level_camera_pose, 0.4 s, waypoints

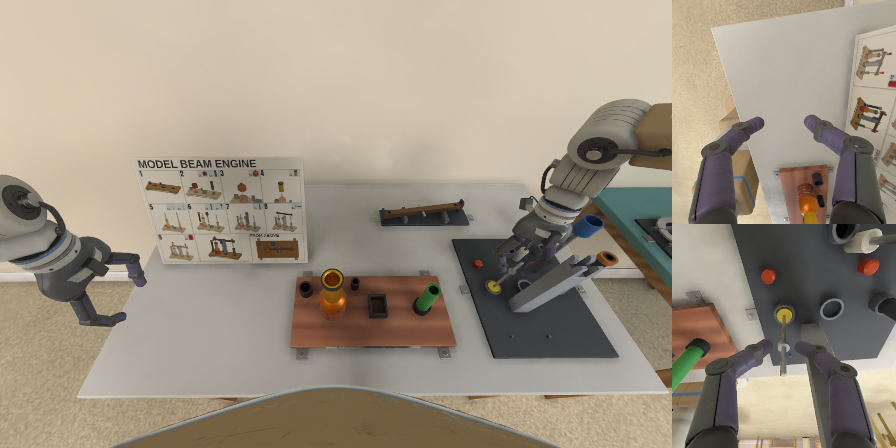R 393 494 263, -4 97 -23, 99 0 -16, 25, tips 0 -21 146, 0 20 147. L -373 433 172, 0 100 0, 7 0 100, 47, tips 0 32 146, 0 -31 147. Base. Head 0 52. Camera 1385, 0 79 62, 100 0 0
R598623316496597477599500484025t500500500i500500500 L407608293500600500507500600047t500500500i500500500 B500500500 E500500

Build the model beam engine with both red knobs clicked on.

R598624316496597477599500483014t500505500i500495500 Li500499500 E499500
